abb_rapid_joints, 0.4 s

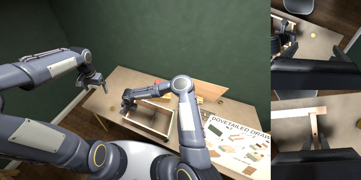R joints -16 75 35 88 -66 59 99, 402 119 851, 0 0 -100, 25 97 0, 26. L joints 8 2 6 105 -21 73 4, 372 301 1126, 0 0 -100, 0 100 0, 110. Torso joints 575. Base. Camera 48 14 1583, 62 11 -78, 17 -99 0
T_ROB_R: MoveAbsJ [-16.0,75.2,34.9,87.5,-65.7,58.6,99.1], vmax, fine, tool0;
T_ROB_R: g_MoveTo 25.9;
T_ROB_L: MoveAbsJ [8.3,2.0,5.5,105.3,-21.0,72.7,3.6], vmax, fine, tool0;
T_ROB_L: g_MoveTo 110.0;
Set_torso [574.5];
Set_base [0.0,0.0,0.0];

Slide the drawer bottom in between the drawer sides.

T_ROB_R: MoveAbsJ [-16.3,72.3,36.3,88.1,-63.4,60.7,98.1], vmax, fine, tool0;
T_ROB_L: MoveAbsJ [8.3,1.9,5.5,105.3,-21.0,72.7,3.6], vmax, fine, tool0;
Set_base [0.0,-0.1,0.0];
